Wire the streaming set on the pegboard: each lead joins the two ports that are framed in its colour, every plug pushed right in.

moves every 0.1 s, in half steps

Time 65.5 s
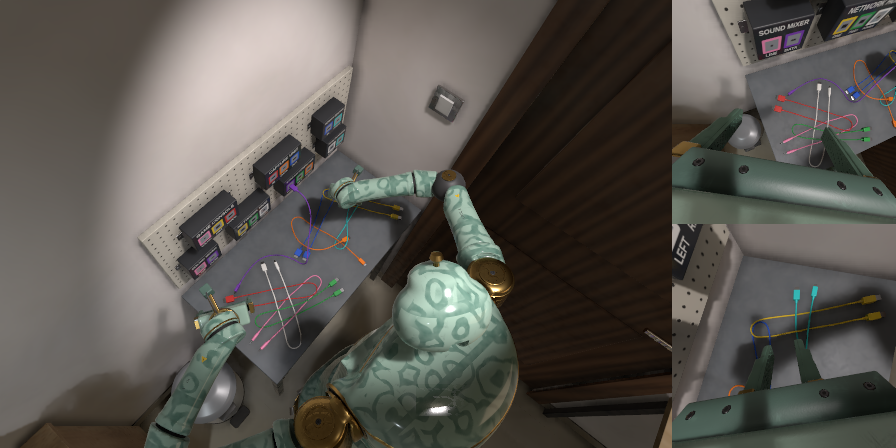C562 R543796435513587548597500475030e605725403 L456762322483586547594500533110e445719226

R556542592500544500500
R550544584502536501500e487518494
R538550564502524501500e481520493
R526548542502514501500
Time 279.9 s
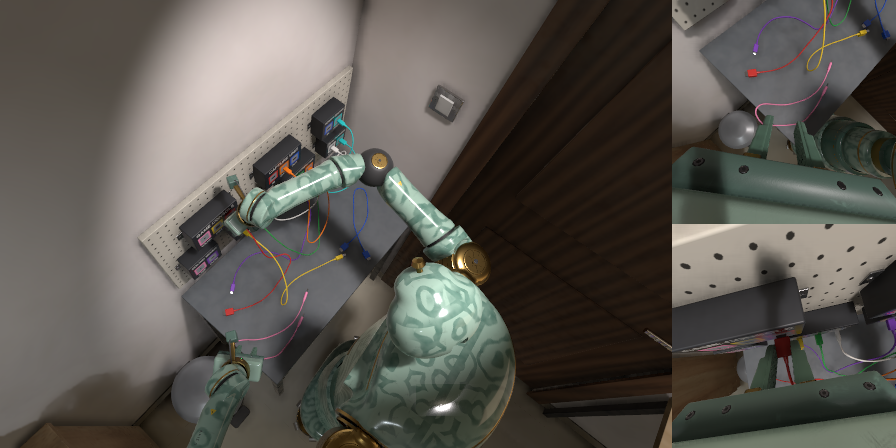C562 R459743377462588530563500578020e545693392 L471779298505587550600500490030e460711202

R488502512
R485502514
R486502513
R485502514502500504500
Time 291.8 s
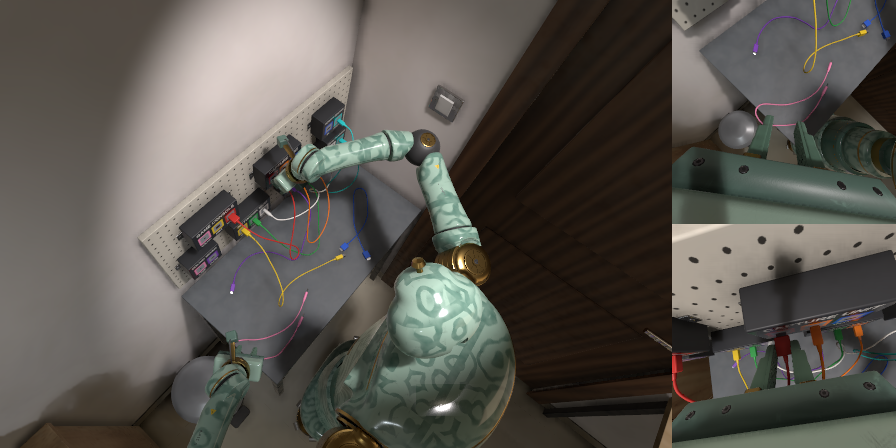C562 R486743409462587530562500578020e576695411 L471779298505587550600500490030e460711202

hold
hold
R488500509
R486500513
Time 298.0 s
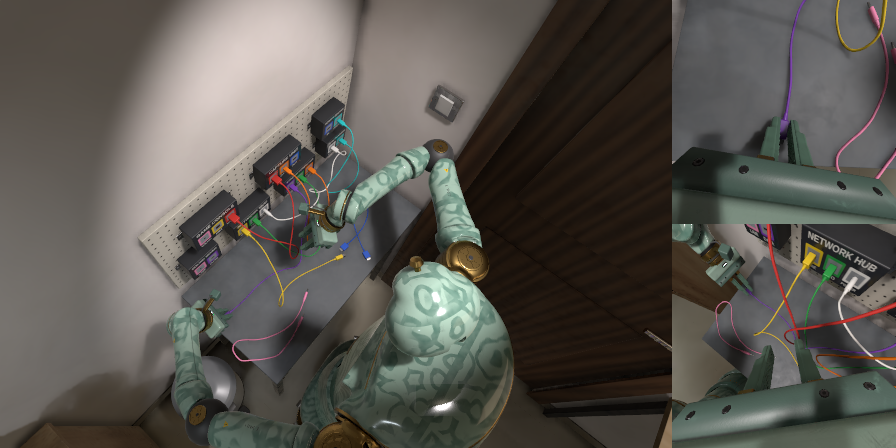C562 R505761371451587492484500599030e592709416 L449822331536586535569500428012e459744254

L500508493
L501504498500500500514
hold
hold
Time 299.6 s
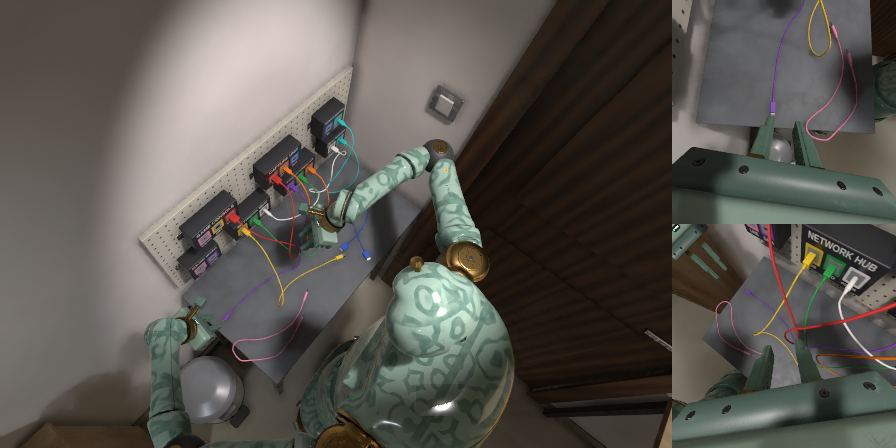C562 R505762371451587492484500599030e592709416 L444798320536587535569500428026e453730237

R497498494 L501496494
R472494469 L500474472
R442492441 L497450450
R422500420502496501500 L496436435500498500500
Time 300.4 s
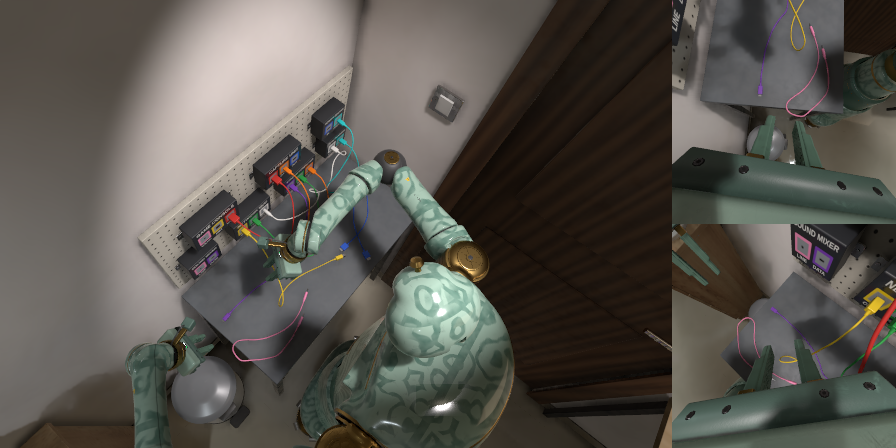C562 R480765345452587487473500596030e556711404 L444780301535587535570501429026e454720217

R415544420499470502500
R417556428499468502500
R420568435499468502500
R427580450501468503500
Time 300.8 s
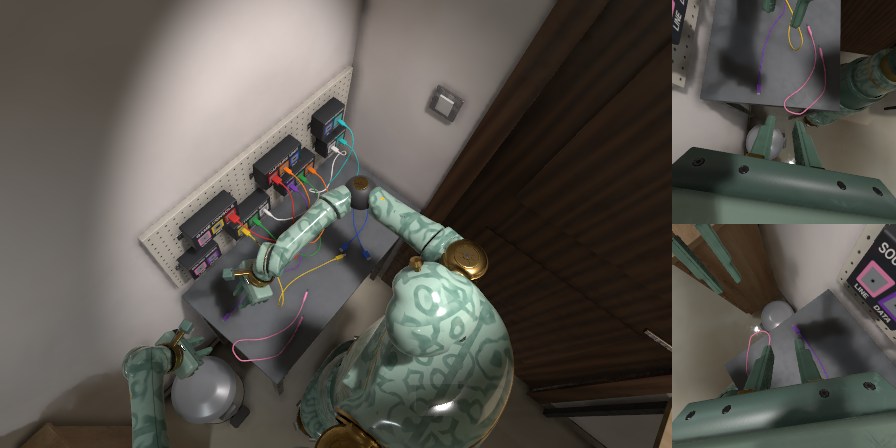C562 R461777329457587476451501587030e540722388 L443779300536587535570500428026e454720216

R434592466501470503500
R447602488499474502500
R460604509499478502500
R476592525501484503500
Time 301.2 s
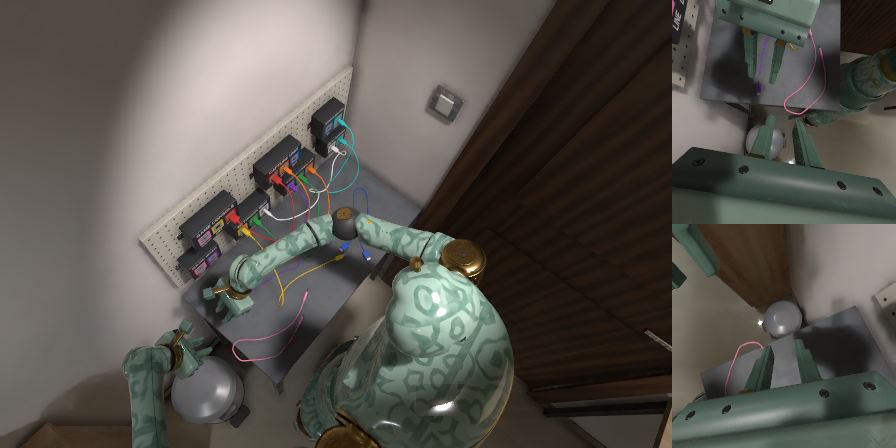C562 R449799325463587467435501576030e534736373 L443779300536587535570500428026e454720216

R489572531501490503500
R498540524
R501514510
hold
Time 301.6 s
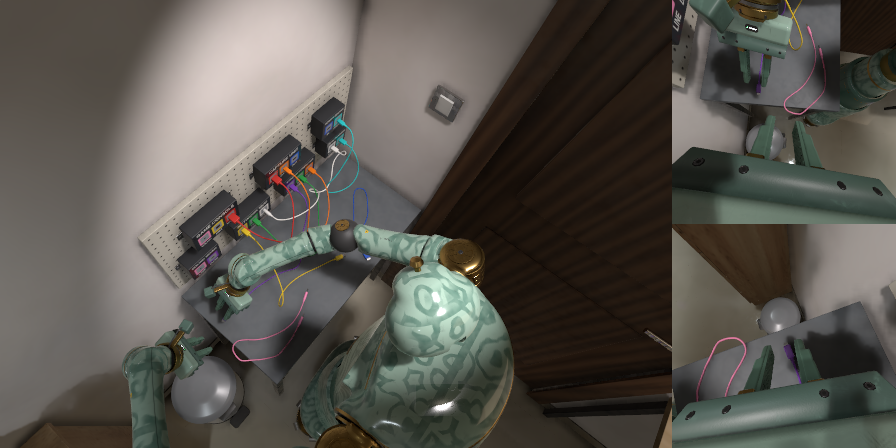C562 R448809329464587466431500573030e534742369 L443779300536587535570500428026e454720216

hold
R501524505500500500496e500506493
R502548508e501518482
R503546506e504522481
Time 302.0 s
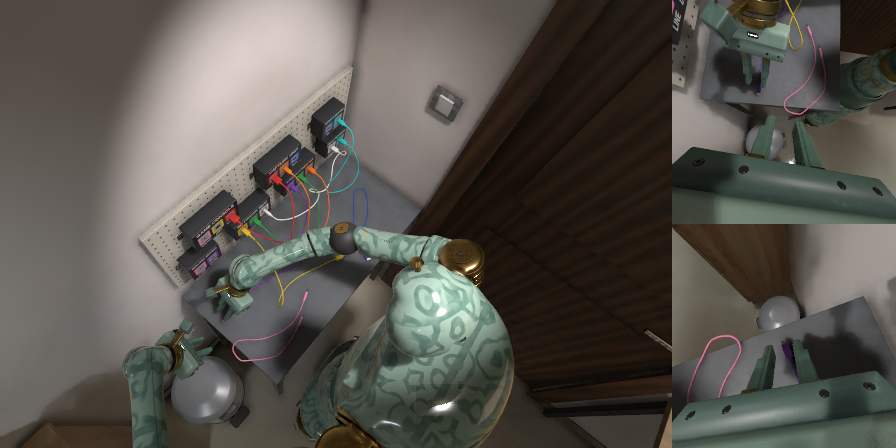C562 R448814330464587466431500573026e534744367 L443779300536587535570500428026e454720216

R504534505e504516486
R503528502e501512482
R500526500
R500524500
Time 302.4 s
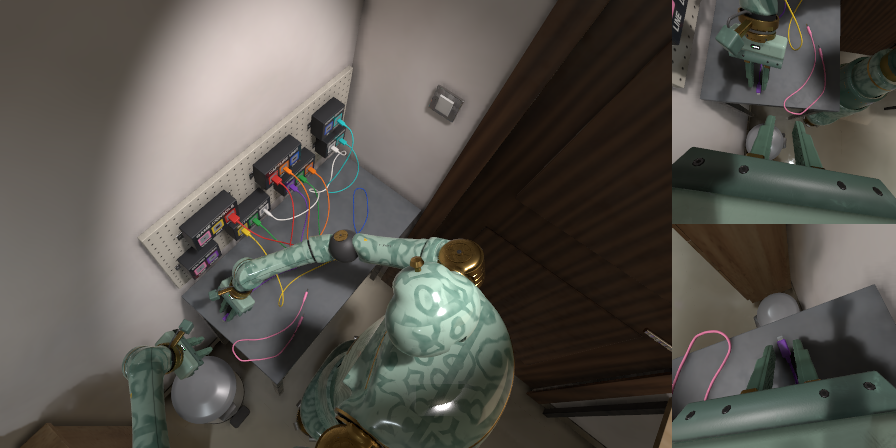C562 R449821330464587466431500573026e534747362 L443779300536587535570500428026e454720216

R500518500
R502512501
R500506500
R501502498
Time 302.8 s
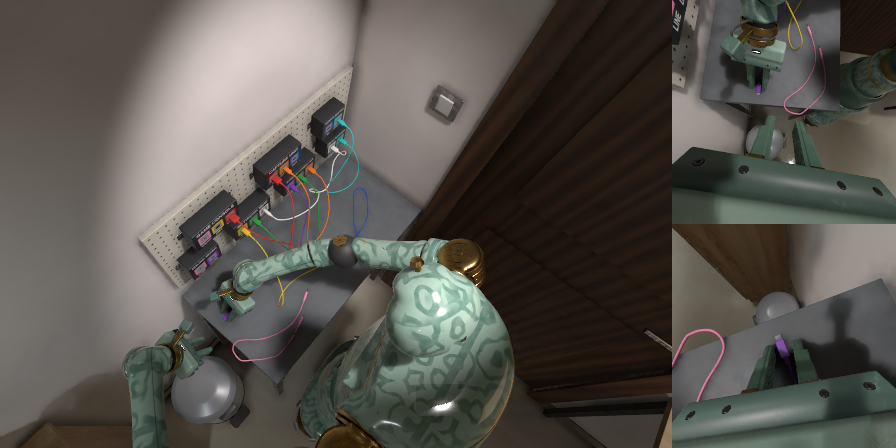C562 R449824331464587466431500573026e534749360 L443779300536587535570500428026e454720216

hold
hold
hold
R500502500500500500474
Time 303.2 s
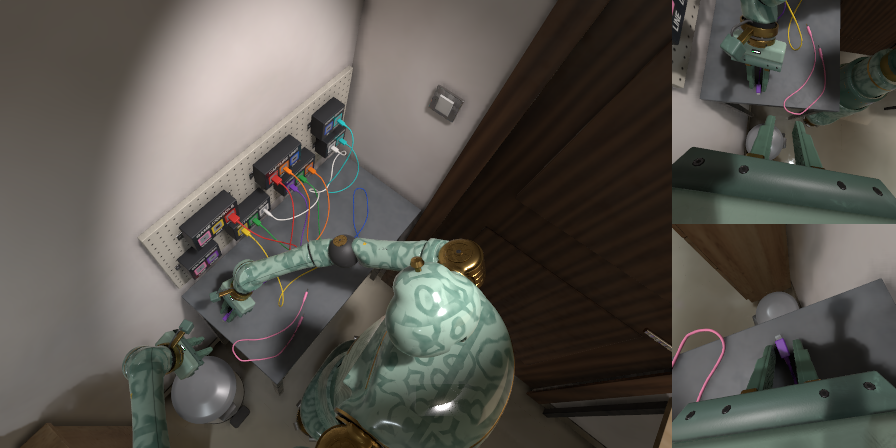C562 R449824330464587466431500573025e534749360 L443779300536587535570500428026e454720216

hold
hold
hold
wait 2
R503464488
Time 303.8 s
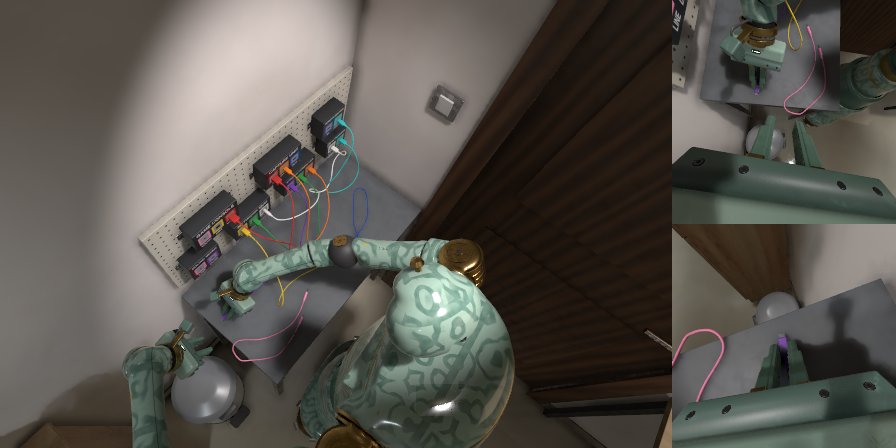C562 R449824331464587466431500573012e534749360 L443779300536587535570500428026e454720216

R506424478
R511400474
R516392472500502500500e498442555
R519388479500518500500e498430555
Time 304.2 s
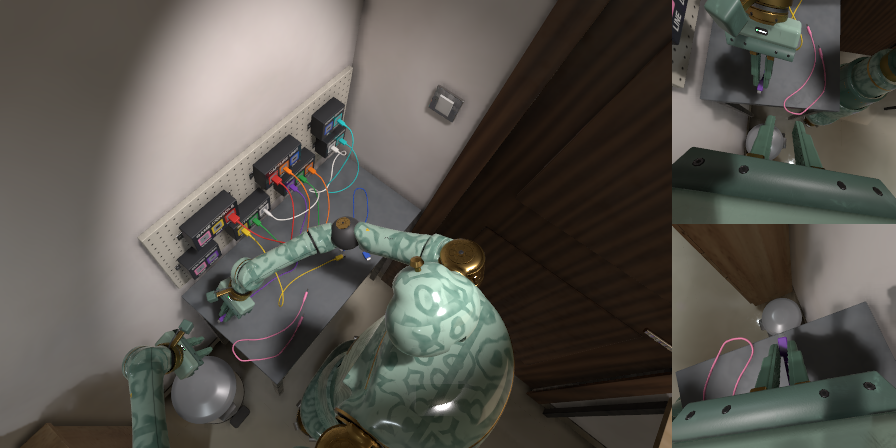C562 R450805325463587467432499573012e535739372 L443779300536587535570500428026e454720216

R521390487498536499500e500424551
R521394496498552499500e498422538
R520402505501560498500
R516410512501562498500
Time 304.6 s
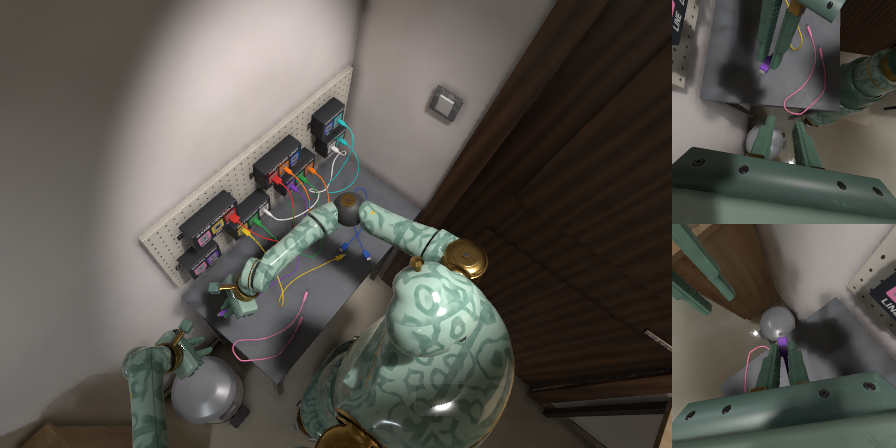C562 R454782324454587481462500592012e534723380 L443779300536587535570500428026e454719216

R514414515500564500500
R515420522500564500500
R515424534500564500500
R512438555500566500500
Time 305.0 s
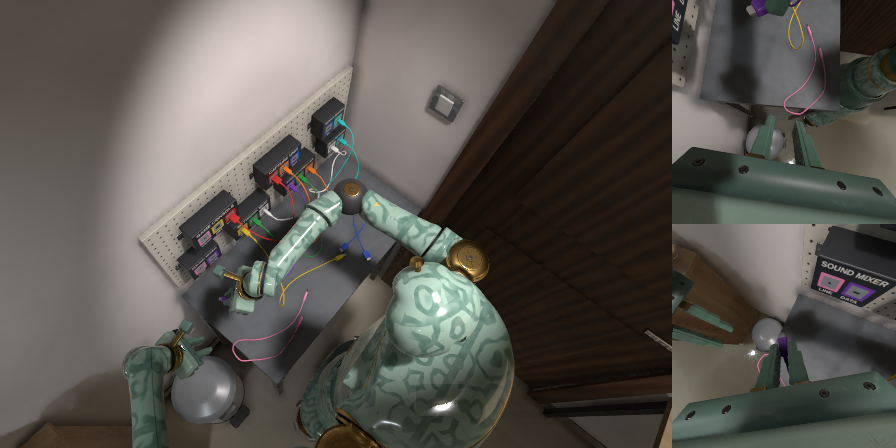C562 R457765329450587504509500600012e533707380 L443779300536587535570500428026e454720216

R509460572500566500500
R496496581500562500500
R483528580501556498500
R472540567501542498500
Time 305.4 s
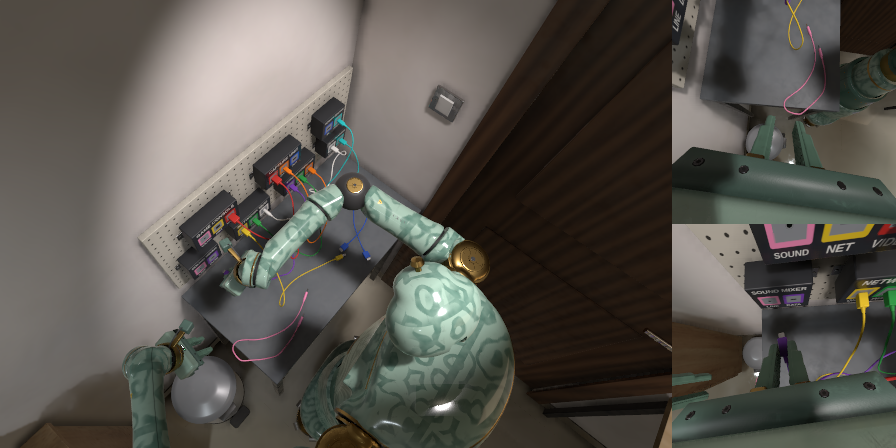C562 R457762344456587524549501587012e533702379 L444779300536587535570500428026e454720216

R469534549502524501500
R480520526501510503500
hold
R500498500500500500500
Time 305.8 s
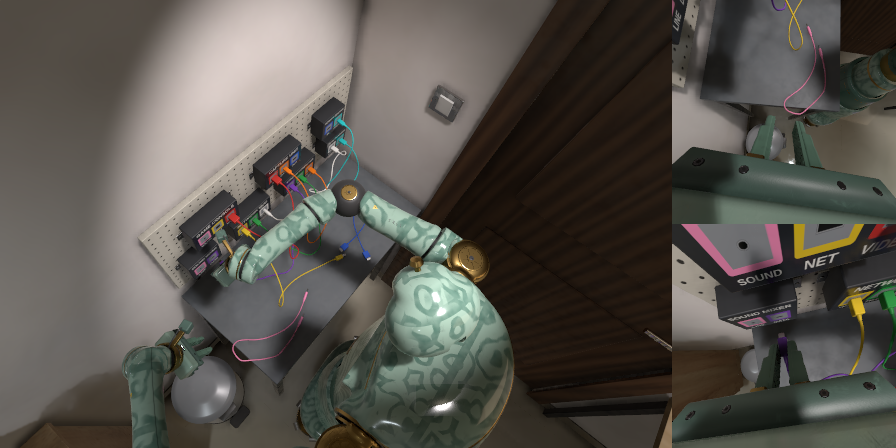C562 R452768353461587531562500578012e531706377 L443779300536587535570500428026e454719216

R501498498
hold
hold
hold
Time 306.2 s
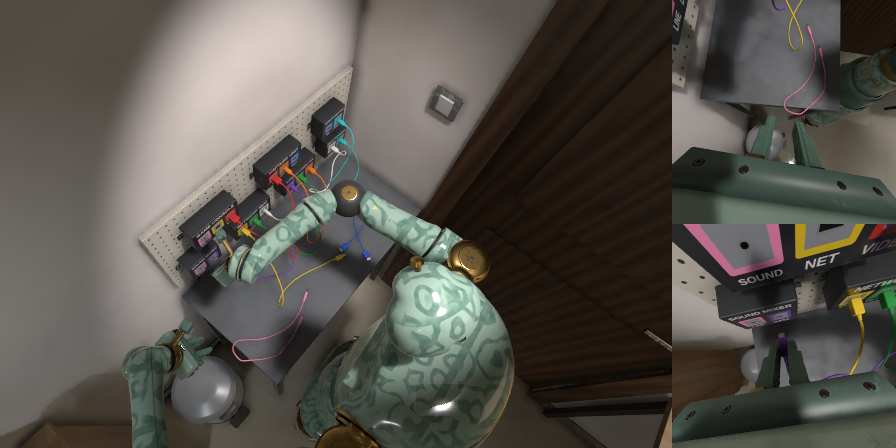C562 R452768353461587531562500578012e531706377 L443779300536587535570500428026e454720216

R494518506
R486536513
R483532513
R485520514
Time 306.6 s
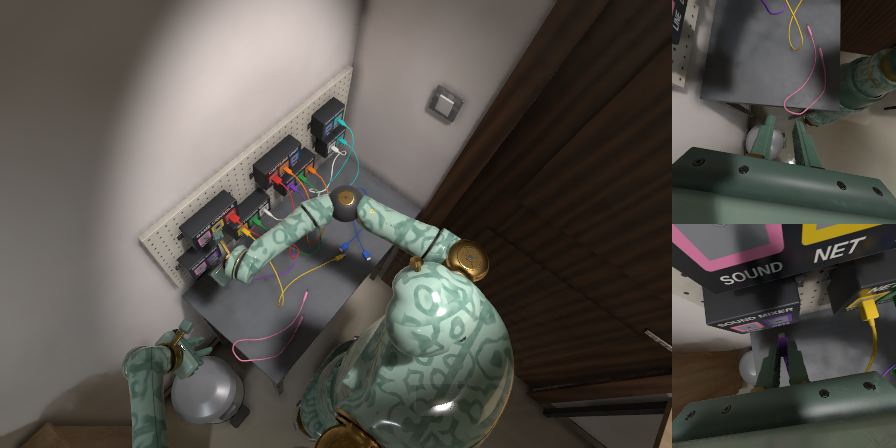C562 R449774355461587531562500578012e530710376 L443779300536587535570500428026e454720216

R487506511
R488500509
R491498507
R493498505
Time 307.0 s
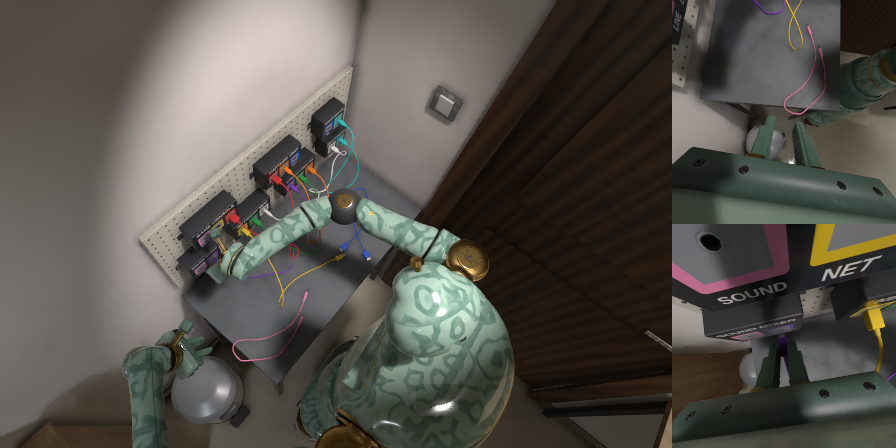C562 R446775357461587531562500578012e530712374 L443779300536587535570500428026e454719216

R494498506
R495498504
R494498506
R494498506
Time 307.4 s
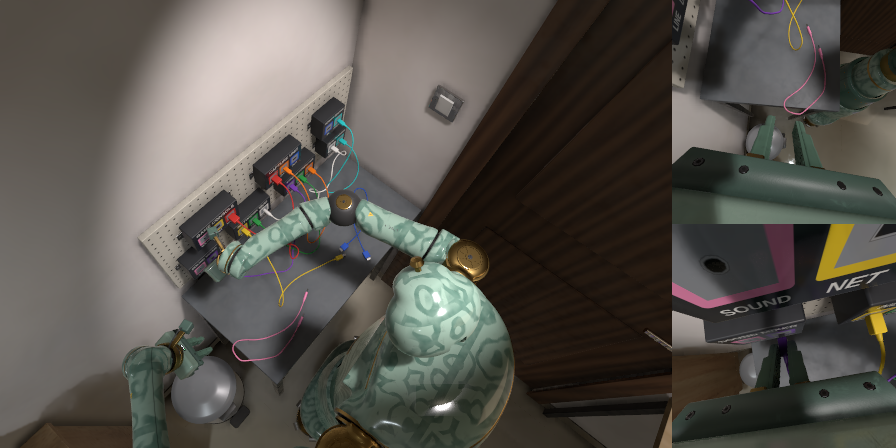C562 R445775358462587531562500578012e529712374 L443779300536587535570500428026e454720216

R493498508
R490498508
hold
hold
hold
